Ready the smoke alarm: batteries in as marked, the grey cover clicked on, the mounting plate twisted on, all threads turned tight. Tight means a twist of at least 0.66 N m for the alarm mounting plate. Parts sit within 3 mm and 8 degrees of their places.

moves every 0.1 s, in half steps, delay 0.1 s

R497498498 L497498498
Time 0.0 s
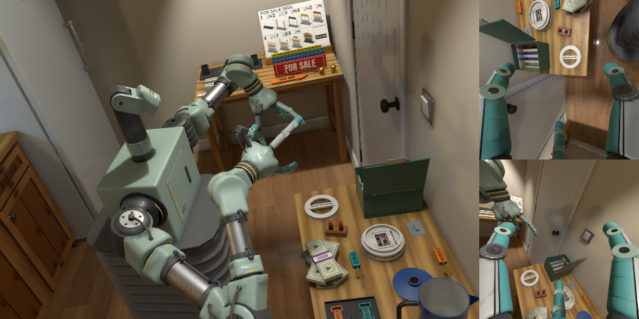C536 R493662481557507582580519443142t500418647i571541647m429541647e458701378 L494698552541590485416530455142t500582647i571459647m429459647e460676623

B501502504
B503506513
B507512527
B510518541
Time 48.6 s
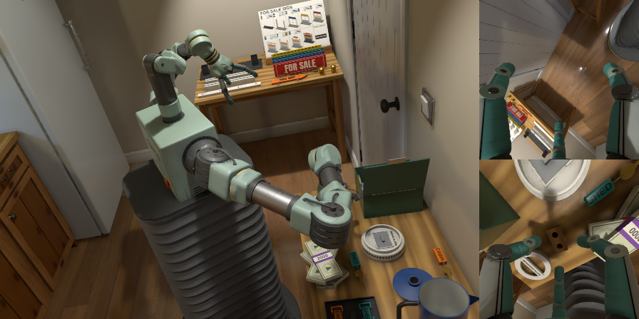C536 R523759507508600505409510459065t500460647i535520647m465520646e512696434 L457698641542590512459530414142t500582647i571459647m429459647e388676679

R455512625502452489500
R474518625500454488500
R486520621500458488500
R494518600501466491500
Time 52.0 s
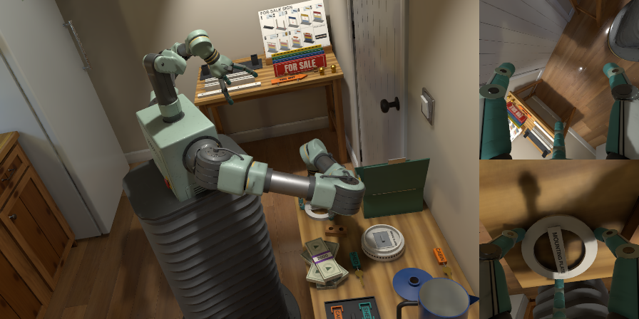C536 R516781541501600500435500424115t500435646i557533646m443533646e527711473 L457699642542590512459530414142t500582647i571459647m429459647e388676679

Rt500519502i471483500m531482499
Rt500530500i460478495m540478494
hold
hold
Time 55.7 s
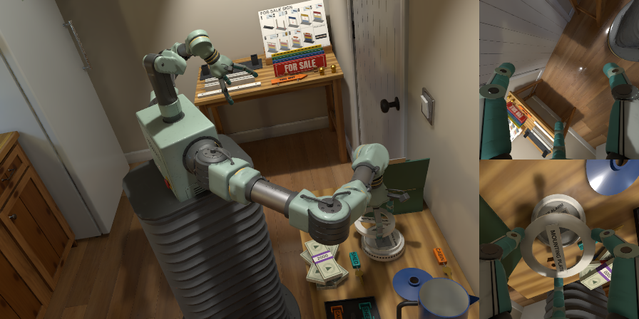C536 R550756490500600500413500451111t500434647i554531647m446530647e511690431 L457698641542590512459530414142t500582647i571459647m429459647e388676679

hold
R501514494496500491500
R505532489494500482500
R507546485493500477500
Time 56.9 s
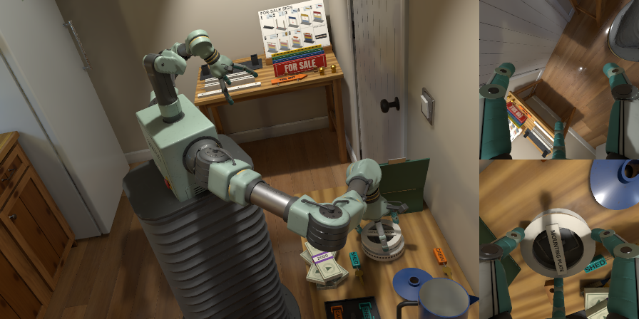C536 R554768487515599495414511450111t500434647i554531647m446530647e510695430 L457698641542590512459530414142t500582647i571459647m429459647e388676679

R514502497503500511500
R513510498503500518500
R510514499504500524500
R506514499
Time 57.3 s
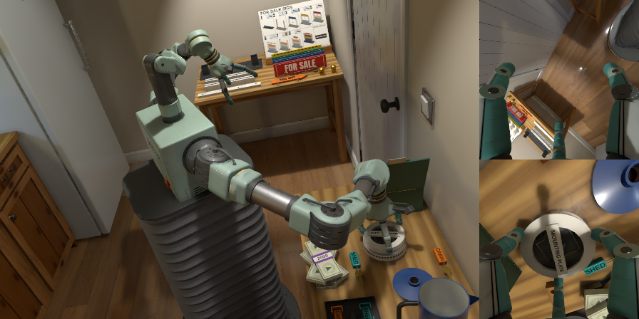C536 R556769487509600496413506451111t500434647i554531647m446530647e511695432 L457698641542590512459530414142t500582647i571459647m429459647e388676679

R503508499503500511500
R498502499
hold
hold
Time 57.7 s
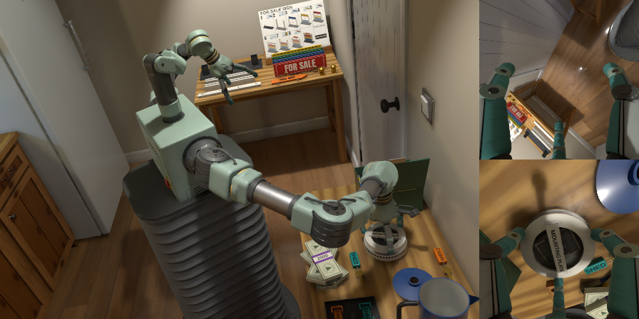C536 R557770487503600498413502451110t500434647i554530647m446530647e512696434 L457698641542590512459530414142t500582647i571459647m429459647e388676679

hold
R500492500501500503500t500521501i471484498m529483498
R502484501503500507500t500507501i490494501m510494501
R503482499t500499500i501500500m499500500
R502484501t500498500i502501500m499501500
Rt500497500i502502500m498502500
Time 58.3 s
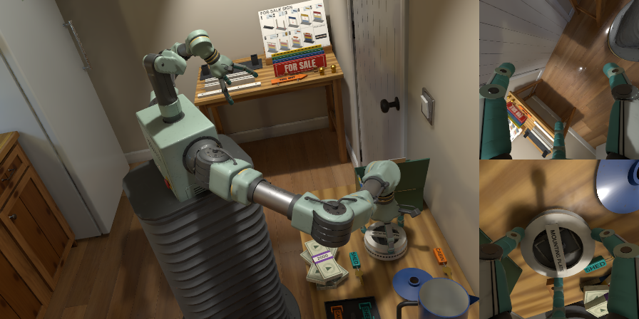C536 R557770487500600499413500451113t500433647i555531647m445530647e513696434 L457698641542590512459530414142t500582647i571459647m429459647e388676679

Rt500496500i503502500m497502500
Ri504503500m495503500
Rt500499500m496503500
Rt500508499i497499499m504499499
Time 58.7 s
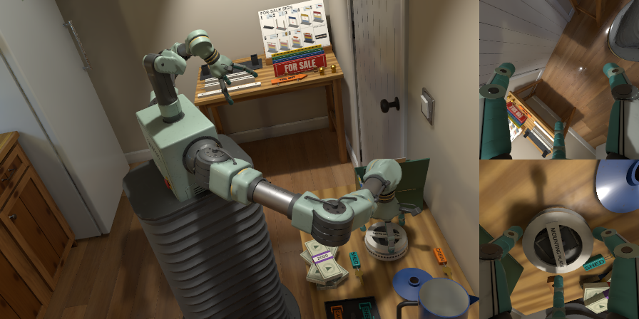C536 R557768487500600500413500451121t500429647i558533647m442533647e513695434 L457698641542590512459530414142t500582647i571459647m429459647e388676679

Rt500513499i491495499m510496499
Rt500510500i495498500m505498500
Ri494497501m505497501
Rt500506500i493496501m507496501
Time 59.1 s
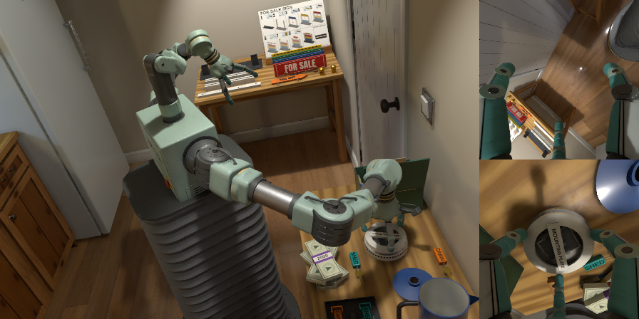C536 R557768487500600500413500451106t500439647i553531646m447531646e513695434 L457698641542590512459530414142t500582647i571459647m429459647e388676679

Rt500506500i491495501m508495501
Rt500508500i490494500m509494500
Rt500508500i489494500m510494500
Rt500508499i488494499m510494499
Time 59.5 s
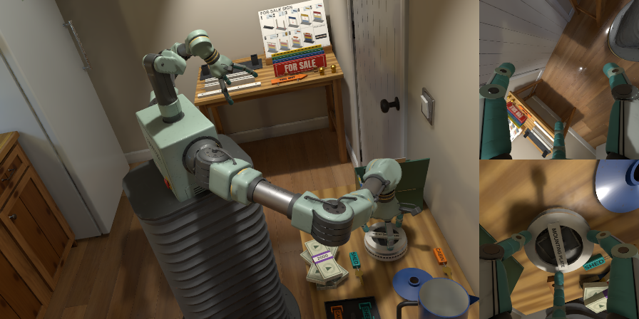C536 R557768487500600500413500451095t500444647i549528647m452527647e513695434 L457698641542590512459530414142t500582647i571459647m429459647e388676679

Rt500509499i487493499m511494499
Rt500510500i486492499m513493499
Rt500510500i484491499m514492499
Rt500507500i488494500m510494500
Rt500503500i493497500m505497500
R498510499t500501500i496498500m503499500e504498505
R498520499t500499500i497499500m501500500
R498530499i499500500m499500500
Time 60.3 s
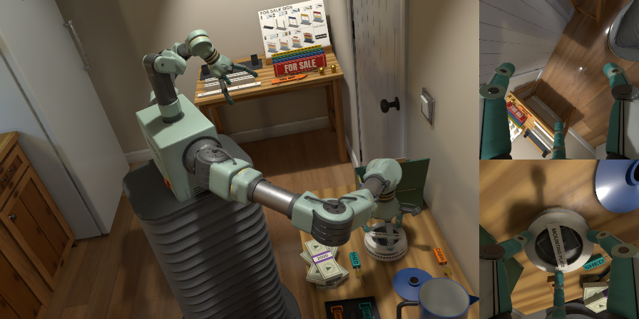C536 R557768487500600500413500451095t500445647i549528647m452528647e513695434 L457698641542590512459530414142t500582647i571459647m429459647e388676679

R498538499t500498500m499500500
R498540499i499500500m498500500
Rt500497500i500500501m497500501
R498538496
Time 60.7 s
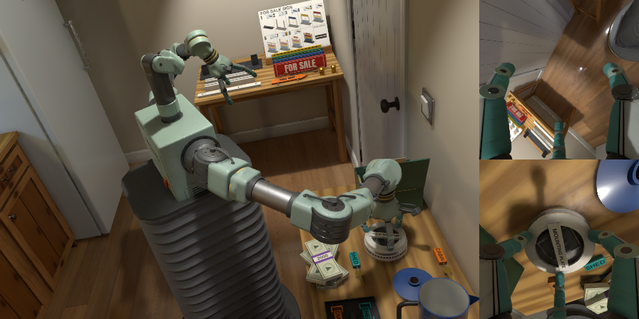C536 R557769487500600500413500451096t500445647i551529646m453529645e513695435 L456698642542590512459530414142t500582647i571459647m429459647e388676679

Rt500496500
Rm496500502
hold
R496538495500502500500t500498501i498498502m499498502
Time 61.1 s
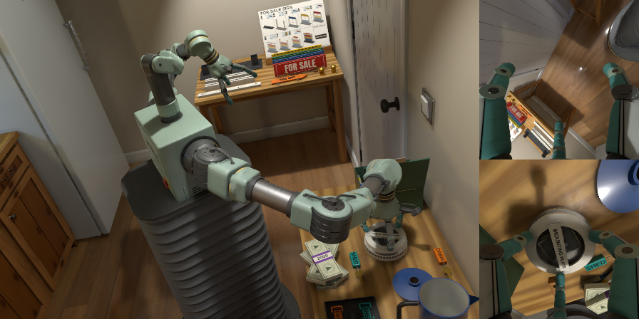C536 R557769487500600500413500451097t500446646i551530646m453530645e514695435 L456699642542590512459530414142t500582647i571459647m429459647e388676679

R492544495500514500500t500505500i489493501m508493501
R487548494500534500500t500513499i478487499m518487500
R486550492500570500500t500519498i470483497m525482498
R488552493500606500500t500516499i473486498m521484499
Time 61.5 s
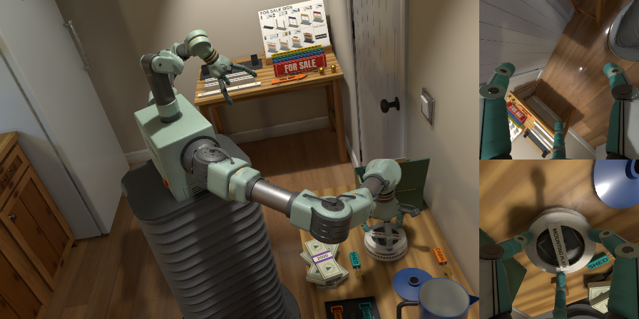C536 R557769488500600500409500460096t500446646i552528645m455530645e513695435 L456698642542590512459530414142t500582647i571459647m429459647e388676679

R489552491500632500500t500511500i479491500m513489501
R491554492500642500500t500507500i484495501m507492502
R489554491500638500500t500505500i488498502m504495502
R491554492499626502500t500503500i491500502m501498502
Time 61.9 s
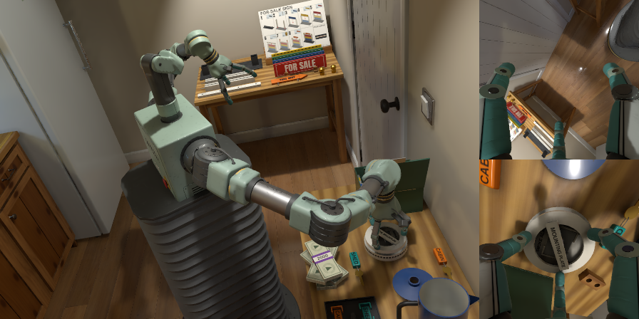C536 R557769488500600500403500525096t500444646i552525645m454527645e513697435 L456699642542590512459530414142t500582647i571459647m429459647e388676679

R491554492499608502500t500502500i494501502m500500502
R491554492499592502500i496502502m499501502
R489554491497576501500t500501501i497503502m498502502
R489554491497566501500i497504503m497502502
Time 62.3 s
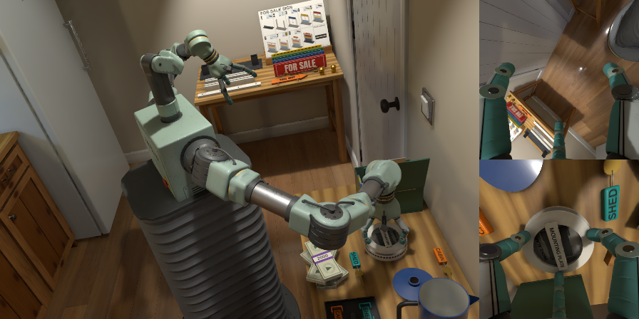C536 R557769488500600501432499573096t500442646i552524644m454527645e512699434 L456699642542590512459530414142t500582647i571459647m429459647e388676679

R487554490496560502500t500501501i498504503
R487554490498558503500t500502501i496504503m498501502
R487554490498548503500t500503501i494504503m499499502
R489554491498538503500t500504501i493503503m500498502
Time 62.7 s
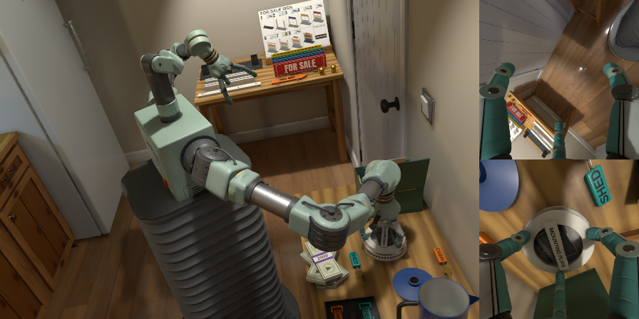C536 R557769488501600501457499590096t500443646i553523644m455529645e512701434 L456698642542590512459530414142t500582647i571459647m429459647e388676679

R491554492498530503500i492502503
R491554492498526503500i491502503m500497502
R491554492498524503500
R489554491498522503500
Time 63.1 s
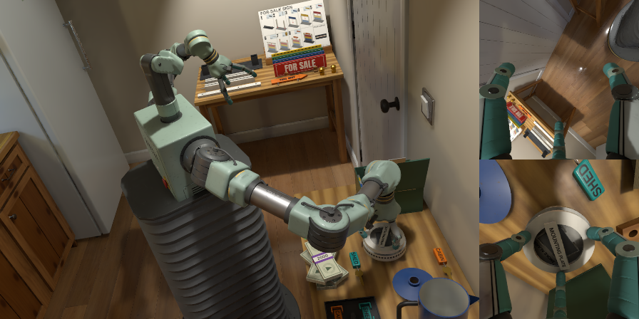C536 R557769488501600501470499595096t500443646i554523644m456529645e512701434 L456698642542590512459530414142t500582647i571459647m429459647e389676679

R489554491498522503500
R489554491498524503500
R491554492498524503500
R491554492498524503500
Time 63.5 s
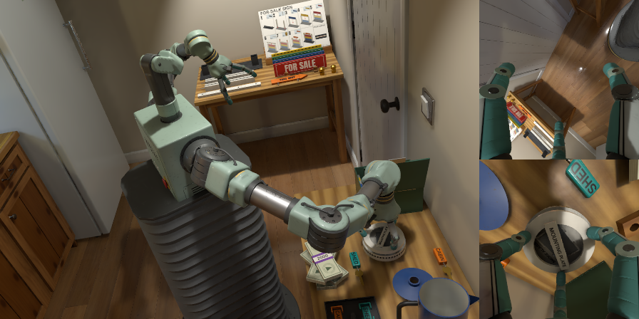C536 R557769488501600501479499598096t500443646i554523644m456530645e511702434 L456698642542590512459530414142t500582647i571459647m429459647e389676679

R491554492498524503500
R491554492498522503500t500504501m500495502
R491554492498518503500i489502503
Rt500505500i488502502m501495502
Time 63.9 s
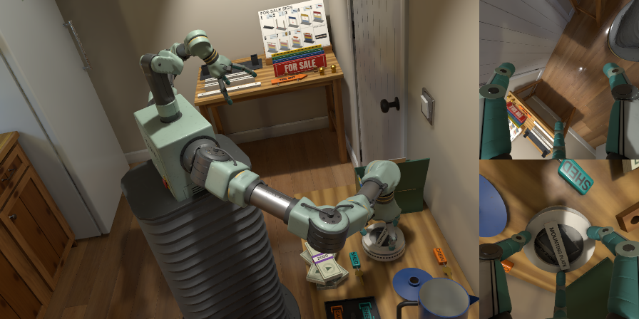C536 R557769488501600501489499599096t500444646i554523645m456529645e511702434 L456698642542590512459530414142t500582647i571459647m429459647e389676679

R491554492t500505501i488501502
hold
Rt500503501i489502503m500497502
Rt500502501i491503503m499497502
R491550492i492502503m498498502
R490530494t500498501i495504502m495500502
R490506494t500491501i502508502m488503502
